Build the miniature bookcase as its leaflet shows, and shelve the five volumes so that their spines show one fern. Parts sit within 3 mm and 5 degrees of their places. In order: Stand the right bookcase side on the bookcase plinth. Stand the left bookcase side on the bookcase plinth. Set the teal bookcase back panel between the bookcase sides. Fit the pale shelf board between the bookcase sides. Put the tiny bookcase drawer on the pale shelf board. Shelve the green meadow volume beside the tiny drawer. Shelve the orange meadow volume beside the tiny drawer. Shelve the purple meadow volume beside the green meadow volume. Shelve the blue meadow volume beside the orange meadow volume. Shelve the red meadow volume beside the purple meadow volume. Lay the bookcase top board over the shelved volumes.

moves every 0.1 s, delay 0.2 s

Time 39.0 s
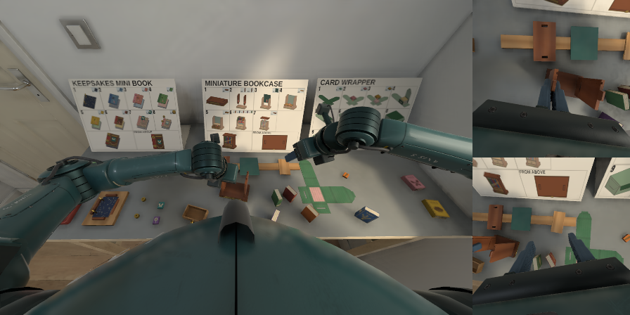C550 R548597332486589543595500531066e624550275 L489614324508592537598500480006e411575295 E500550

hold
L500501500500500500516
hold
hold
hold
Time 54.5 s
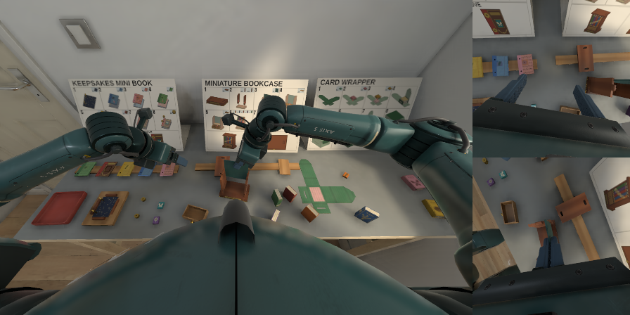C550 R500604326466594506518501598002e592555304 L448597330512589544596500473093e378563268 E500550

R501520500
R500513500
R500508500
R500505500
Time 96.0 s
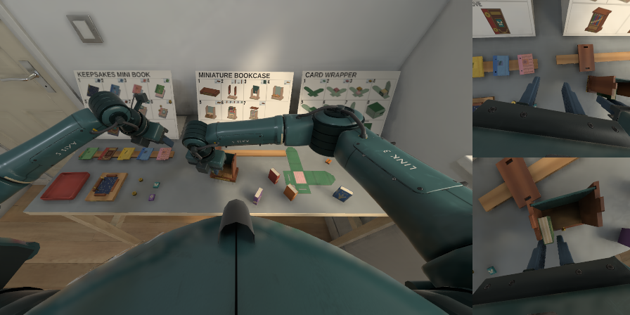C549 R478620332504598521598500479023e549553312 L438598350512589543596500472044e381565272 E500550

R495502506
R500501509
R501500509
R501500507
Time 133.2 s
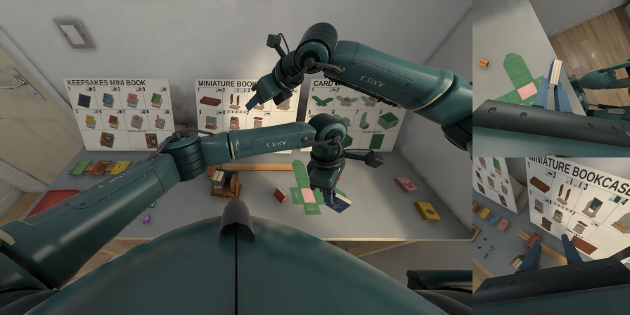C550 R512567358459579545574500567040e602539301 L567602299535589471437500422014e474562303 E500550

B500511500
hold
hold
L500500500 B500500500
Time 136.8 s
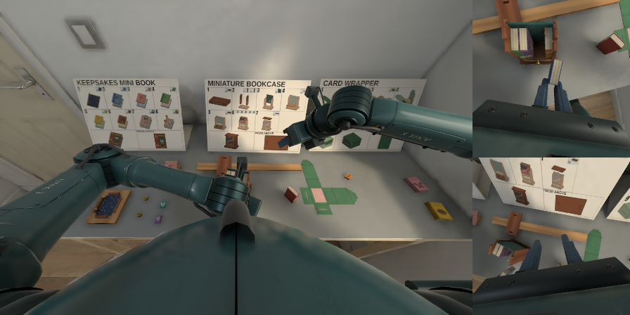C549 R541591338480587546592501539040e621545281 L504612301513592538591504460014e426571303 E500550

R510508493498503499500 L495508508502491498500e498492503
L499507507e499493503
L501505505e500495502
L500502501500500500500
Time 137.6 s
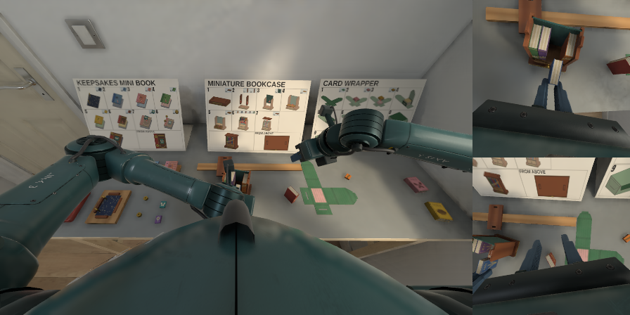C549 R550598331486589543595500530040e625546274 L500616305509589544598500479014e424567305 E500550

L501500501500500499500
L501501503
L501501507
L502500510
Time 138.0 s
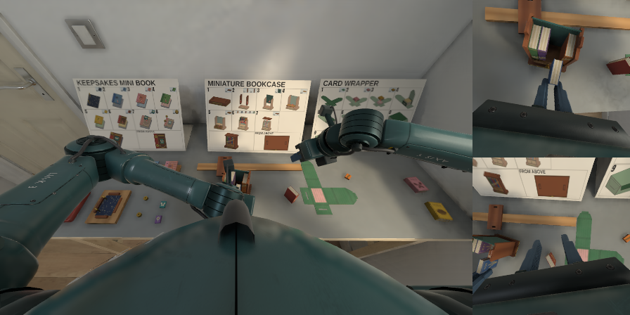C549 R550598331486589543595500530040e625546274 L500616305510589544598499479014e424567305 E500550

L503500511
L503500512
L503501512
L504501512
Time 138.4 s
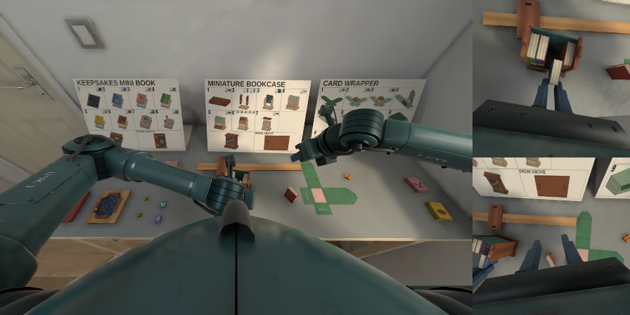C550 R550598331486589543595500530040e625546274 L501616309510589544598499479014e423566305 E500550

L503501510
L502500507
hold
hold
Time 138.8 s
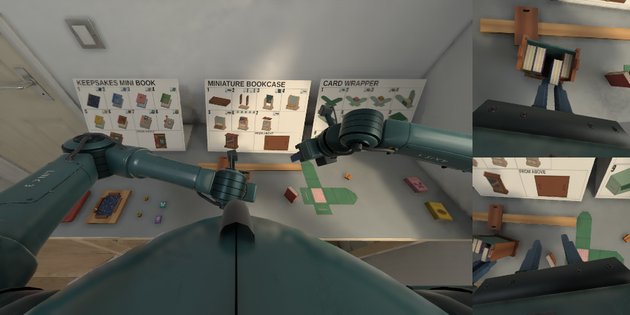C550 R550598331486589543595500530040e625546274 L503617314510589544598499479014e423565305 E500550

hold
L501501500
L501502500
L501502500499500500500
L500502500
hold
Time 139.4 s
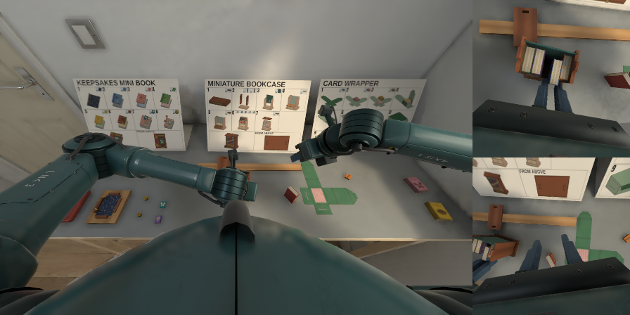C550 R550598331486589543595500530040e625546274 L503617314510589544598499479014e424565305 E500550

L500501500500500500514
L500501500500500500507
hold
hold
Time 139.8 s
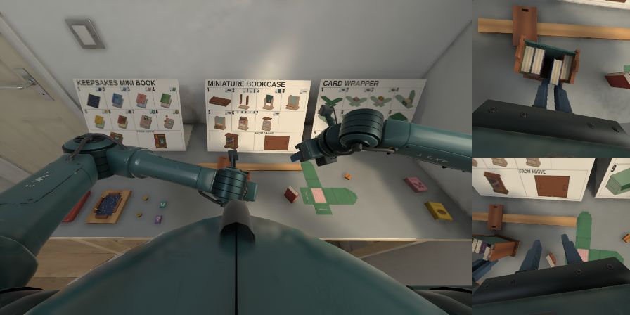C549 R550598331486589543595500530040e625546274 L503617314510589543598499479015e424566305 E500550

L500500499
L499500495
L498500491
L498504492
L499508495
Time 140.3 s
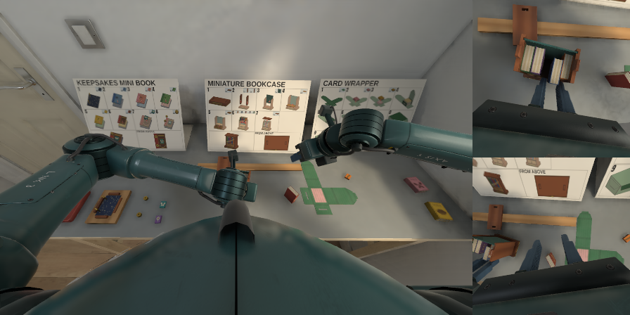C550 R550598331486589543595500530040e625546274 L503618313510589543598499479021e424566305 E500550

L499507498
hold
hold
L500500499500500500480
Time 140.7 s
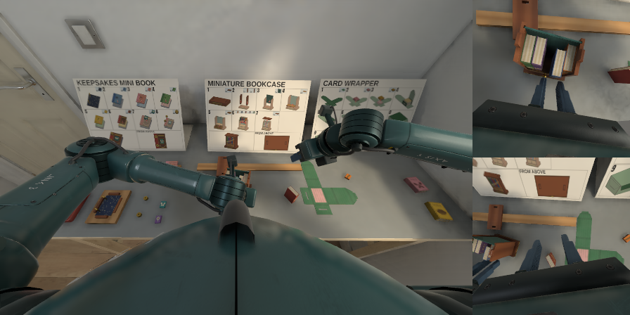C550 R550598331486589543595500530040e625546274 L502620311510589544598499479021e423568304 E500550

hold
hold
hold
hold
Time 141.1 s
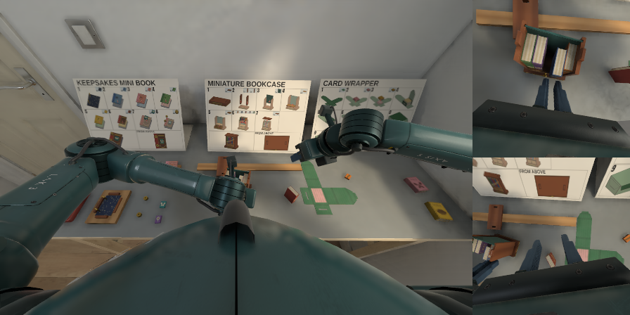C550 R550598331486589543595500530040e625546274 L502620311510589544598499479007e423568304 E500550

hold
L501500501
L501500503
L501500505
L501500506
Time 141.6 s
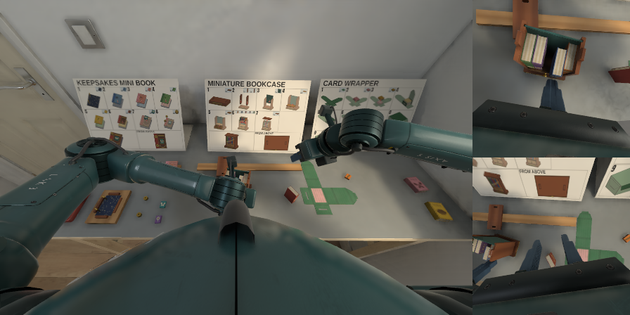C549 R550598331486589543595500530040e625546274 L502620311510589544598499479000e423568304 E500550

L501500508
L501500507
L501500505
L501500503
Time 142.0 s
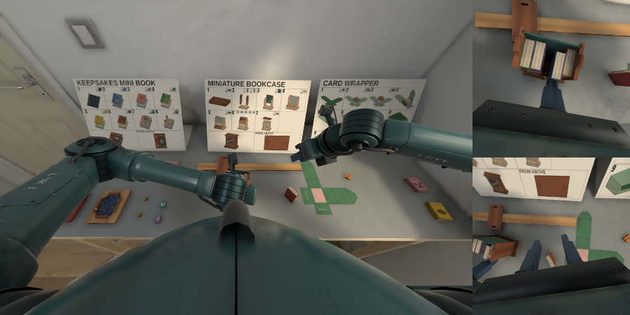C549 R550598331486589543595500530040e625546274 L503620313510589543598499479000e423567304 E500550

L501499501
L499498496
L498498492
hold
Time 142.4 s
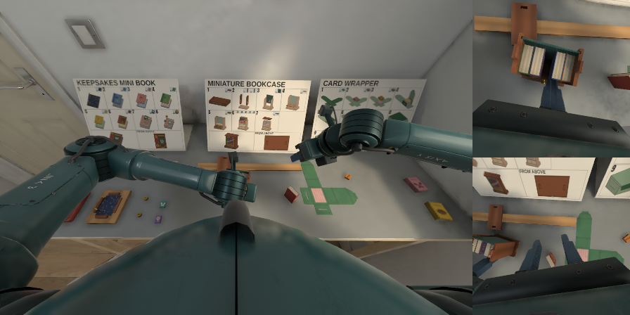C550 R550598331486589543595500530040e625546274 L503620315510589543598499479000e423567304 E500550

hold
L500500500
hold
R500501499500500500494 L500500499
R500506494500498500500 L499497495e501496502
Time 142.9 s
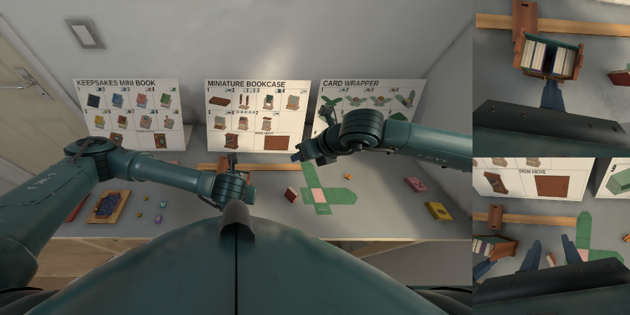C550 R550598331486589543595500530040e625546274 L503619313510589544598499479000e423567304 E500550

R500513487499495499500 L496494490500500500540
R501522477497491499500 L486489482
R501530469497487498500 L475485477499500500500
R502534465496486498500 L463483481499500499500
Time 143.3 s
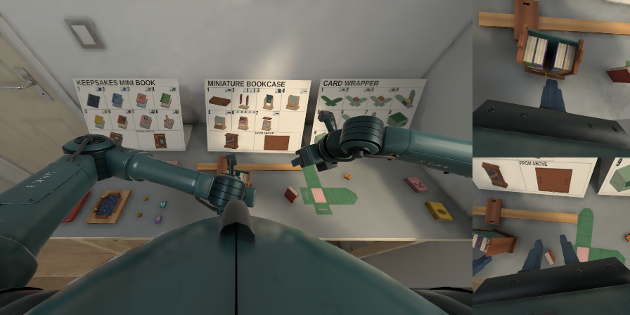C550 R550601328485590542594500534034e626547272 L501617310510589544598499479003e423566305 E500550

R502533466496486498500 L457483490498500499500
R501526473497489498500 L456484507497500498500
R500518481498493499500 L459486522497501498500
R500509490499496500500 L462488533498501498500
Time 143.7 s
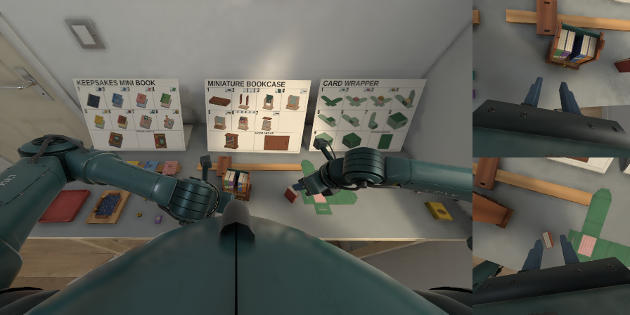C549 R551615314480592533585500552034e629549265 L486611303512590542598497479039e409563301 E500550

L464489537498501497500e458475469
L465489538498500497500e465476471
L464488537499501498500
L461485532501502501500
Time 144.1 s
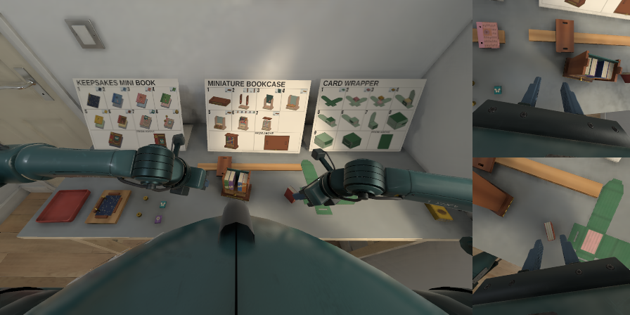C549 R551618310478592531583500556034e630550263 L470605317516591539597493478040e389553288 E500550

L460484526504503504500
L466486517505503506500
L477490509505503505500
L488495504503502503500
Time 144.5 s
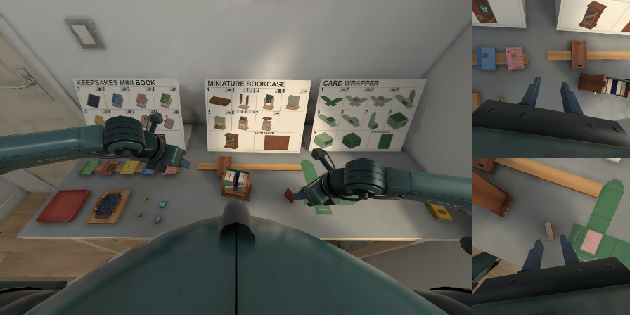C549 R551618310478592531583500556034e630550263 L454599329515590541597495474040e378545277 E500550

hold
hold
hold
R500506500500499499500
R500512499500498499500e498501504
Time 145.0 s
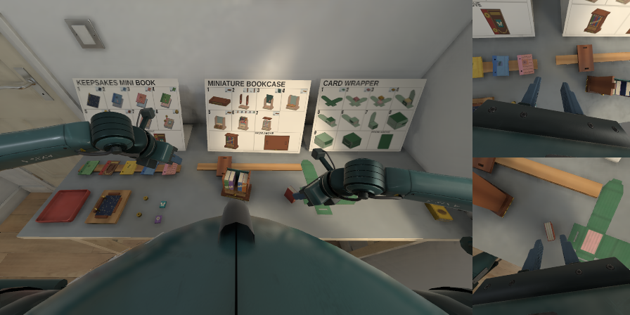C550 R551618310478592531583500556034e630550263 L450597330513589543596500472040e376544273 E500550

R500518499
R501520500
R501520500
R500517500
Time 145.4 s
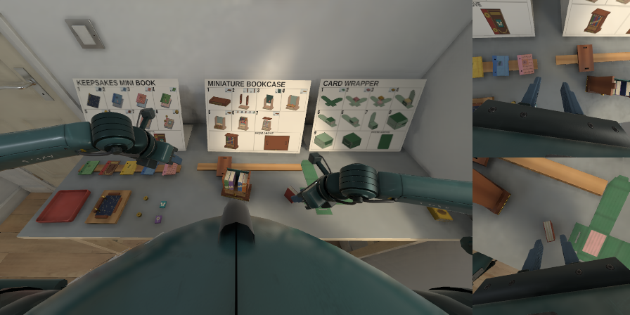C550 R551623310479593531582500558034e629551264 L450597330513589543596500472040e376544273 E500550

R500512500
R500508500
hold
hold
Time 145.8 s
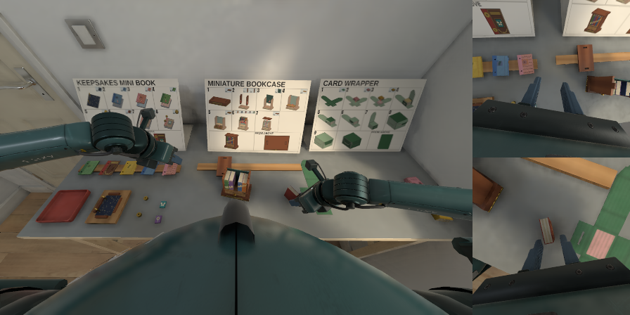C550 R551630310478593531582500558034e628554265 L450597330513589543596500472040e376544273 E500550

hold
R500500500500500500475
hold
R500500500
hold
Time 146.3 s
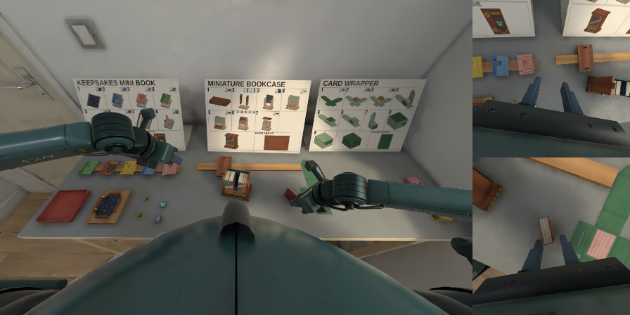C549 R551630310479593531582500558031e628554265 L450597330513589543596500472040e376544273 E500550

hold
hold
R500495500500500500496
R500488500500500500504
R500479500
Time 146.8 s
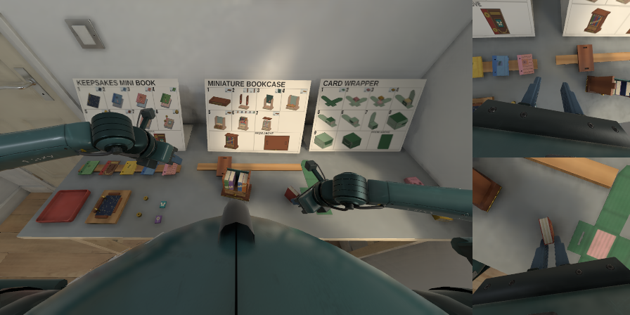C550 R551630310479593531582500558013e628554265 L450597330513589543596500472040e376544273 E500550

R500471500
R499474500
R499487500
R500497500
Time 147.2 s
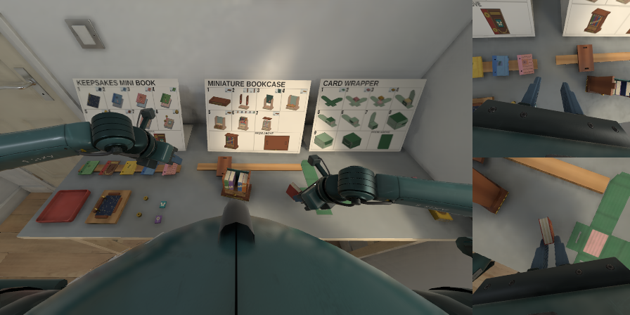C550 R551622310479593531582500558013e629551263 L450597330513589543596500472040e376544273 E500550

hold
hold
hold
R492498499499501500500
R481496497498503500500
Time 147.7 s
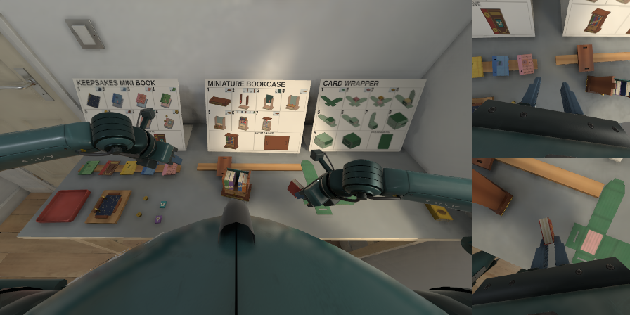C549 R551619310479593531582500558013e630550263 L450597330513589543596500472040e376544273 E500550

R467493494498506499500e482511536
R457491491498510498500
R452491488498513498500
R451492486498515499500
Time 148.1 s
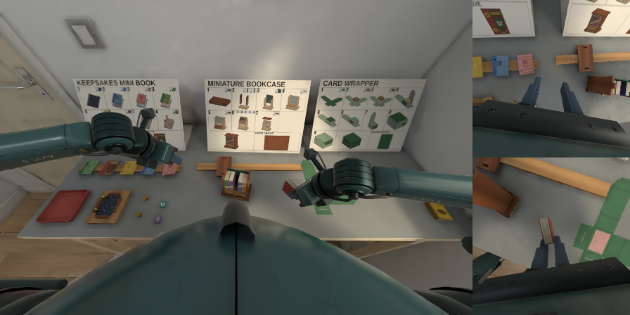C549 R544617309480593530584501554013e626553271 L450597330513589543596500472040e376544273 E500550

R453495484498516499500
R455496484499518499500e438523541
R459498483499518499500e437521532
R462499483500518499500e438514527
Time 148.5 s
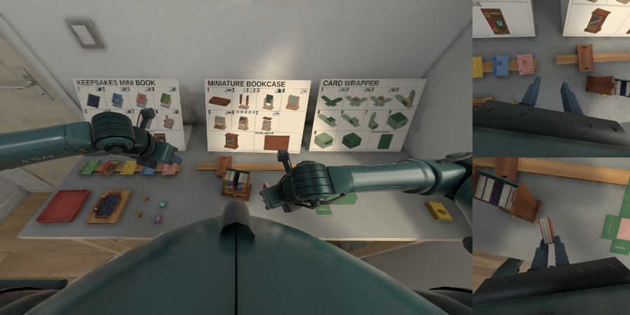C550 R524614303489595530593499536013e606563292 L450597330513589543596500472040e376544273 E500550

R465501485500518499500e440503524
R466501489501518499500e443494521 L500499500
R470503498502518501500e453491514
R474505508503517502500e465489510
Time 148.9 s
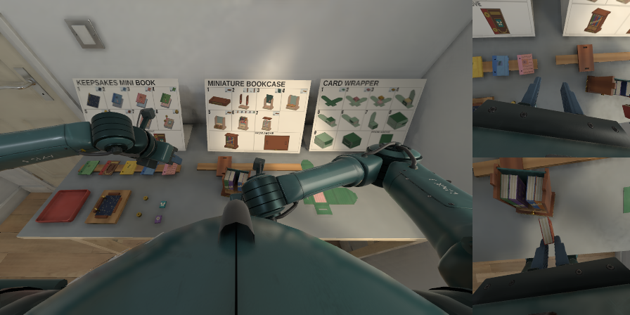C549 R508613296499595532599498510013e580568304 L450597330513589543596500472040e376544273 E500550

R481508518504515502500e476485509
R486510521503512502500e484481508
R493510518502508502500e493483506
R498507511e499489503
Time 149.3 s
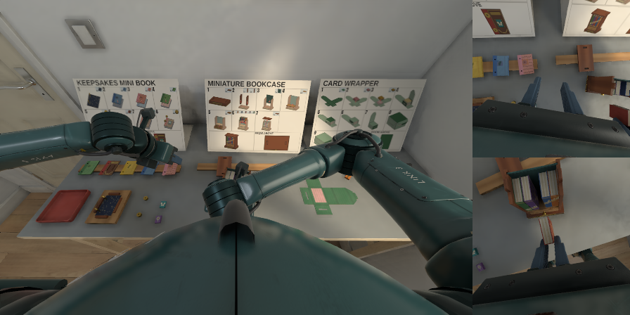C549 R497615298506593535599499486013e564564309 L450597330513589543596500472040e376544273 E500550

R501504505e501495501
hold
hold
hold
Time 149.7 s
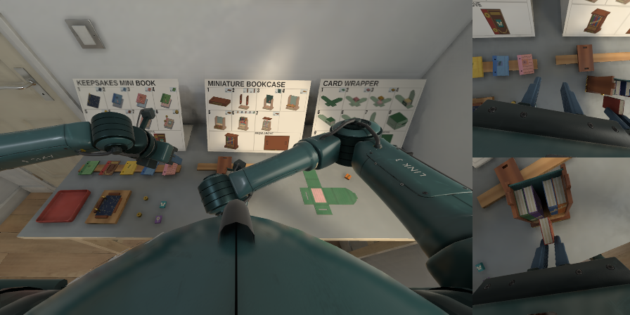C549 R496619304507593537598501479013e562559311 L450597330513589543596500472040e376544273 E500550

hold
hold
R500500499
hold
R500500499
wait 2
R500500501500503500500
R499500502500507500500
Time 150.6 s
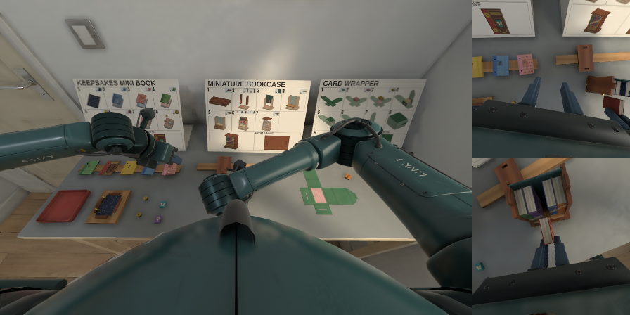C550 R496619303507593536598501479013e562559311 L450597330513589543596500472040e376544273 E500550

R498499503500511500500
R497499504500515499500
R496499506500518499500e486499501
R496499506501517500500e486491503
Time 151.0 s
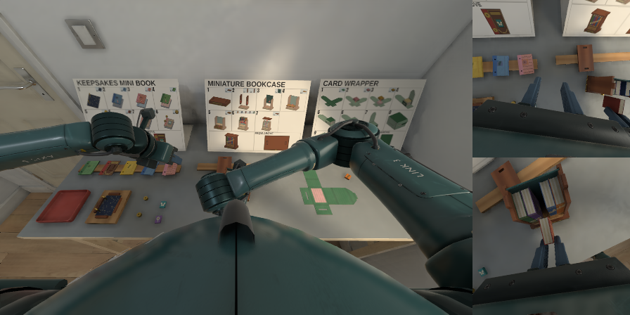C550 R495619304510593536596501470013e560560310 L450597330513589543596500472040e376544273 E500550

R497499506501512500500e491493502
R499500505500507500500e495498500
R500500504
R500500503
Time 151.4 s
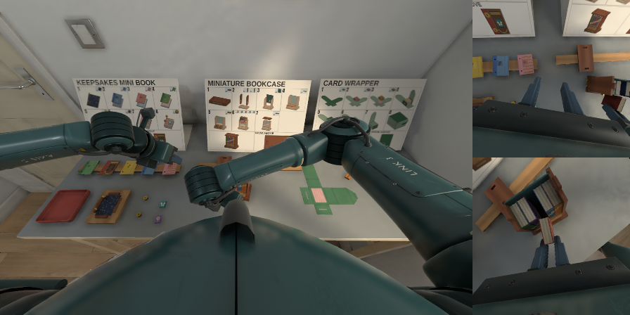C550 R494618307519592533586500450013e555558311 L450597330513589543596500472040e376544273 E500550

R501500502500498500500
R501500501500496500500
R502500500500494500500
R502500500500494500500
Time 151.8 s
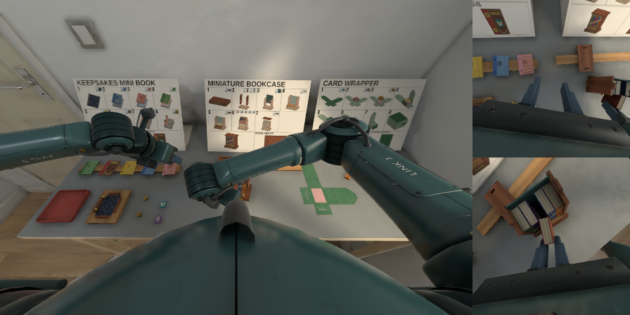C550 R494619308519593532586500448013e555558311 L450597330513589543596500472040e376544273 E500550

R502500500500494500500
R502500500500494500500
R502500500500493500500
R502499500500492500500
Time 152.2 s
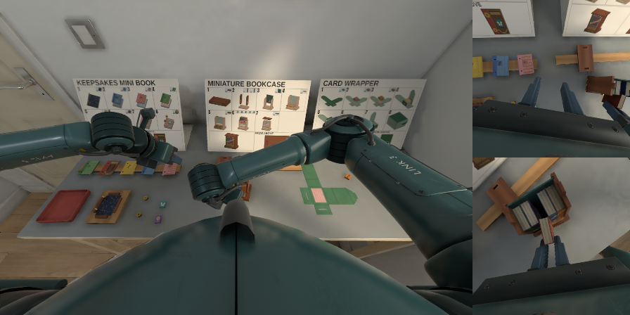C550 R495619308517593534590500456013e557557311 L450597330513589543596500472040e376544273 E500550

R503499500500491500500
R503500500500491500500
R504500500500491500500
R503500500500491500500
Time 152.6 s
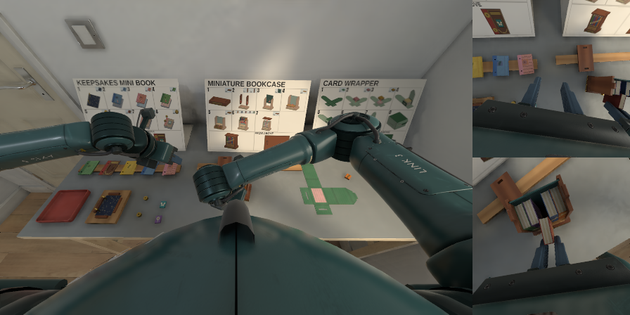C550 R496618308513593535594500466013e560556312 L450597330513589543596500472040e376544273 E500550

R502500500500493500500
R502500500500496500500
R501500500500498500500
hold
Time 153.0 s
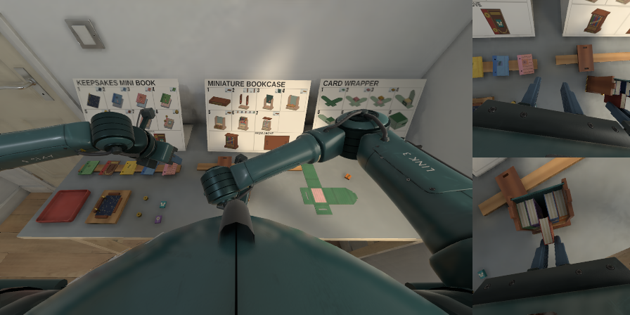C550 R497618308508593537598500478013e563555312 L450597330513589543596500472040e376544273 E500550

R500500500
hold
R500500501
R501500503
R501500506
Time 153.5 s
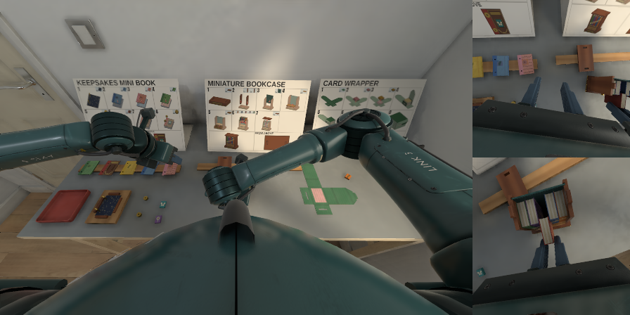C550 R497618308507593537598500480013e564554312 L450597330513589543596500472040e376544273 E500550

R502500509
R503501511
R502501510
R501500508
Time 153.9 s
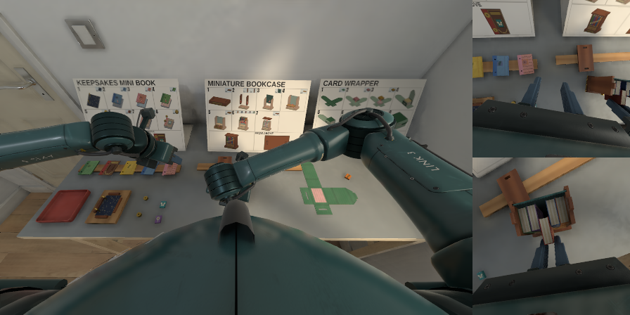C550 R498619311508593537598500479013e565554312 L450597330513589543596500472040e376544273 E500550

hold
hold
hold
R501501500501499500500
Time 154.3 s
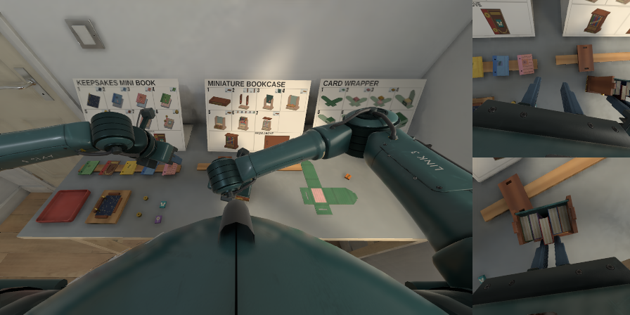C550 R498619313507593537598500480013e566553312 L450597330513589543596500472040e376544273 E500550

R501502501
R500503501500499500500
hold
hold
R500501499500500500515
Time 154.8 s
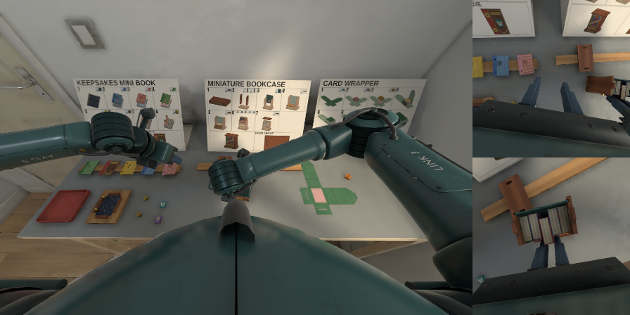C549 R498619314507592537598500481013e566554312 L450597330513589543596500472040e376544273 E500550

R500501499500500500507
R500500500
hold
R500500500
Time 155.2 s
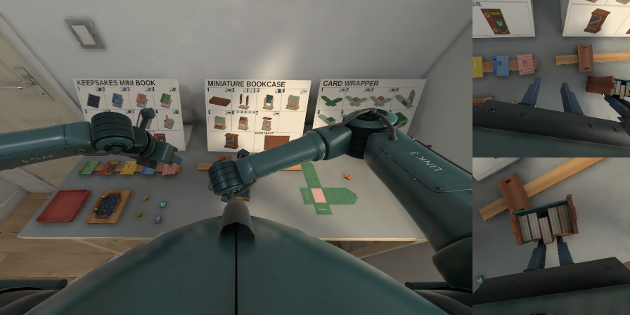C549 R498620313507593537598500481020e566554312 L450597330513589543596500472040e376544273 E500550

R499500496
R498501492
R498503491
R499506494
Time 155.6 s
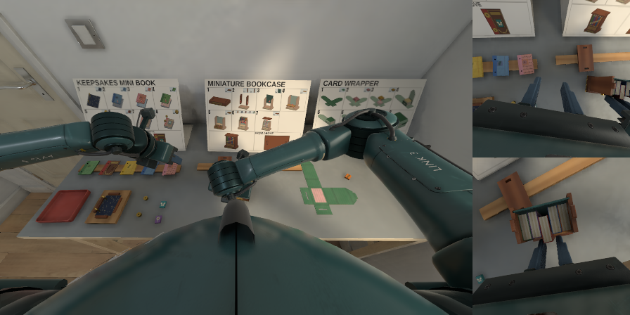C550 R498620312507593537598500481020e566554312 L450597330513589543596500472040e376544273 E500550

R500505497
hold
hold
R500500500500500500480
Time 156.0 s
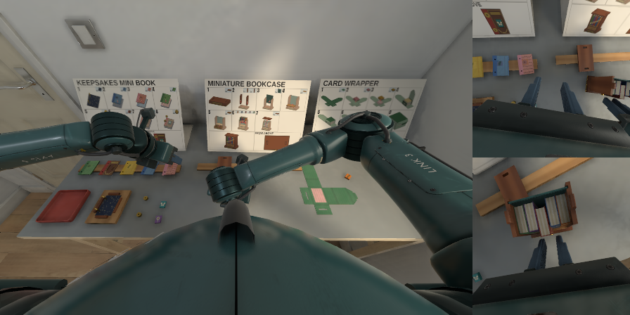C550 R498622310507592537598500481020e565556311 L450597330513589543596500472040e376544273 E500550

hold
hold
hold
hold
R500500502
